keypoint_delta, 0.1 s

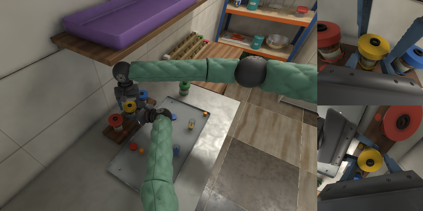R -152 623 585, 0 100 0, -97 0 -24, 76. L -149 666 583, -78 37 50, 54 0 84, 56. Base. Camera 725, -1 73 69, 100 1 0

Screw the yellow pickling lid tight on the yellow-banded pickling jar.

R500500500499500500500500498 L500500500495500491506500508 B500500500
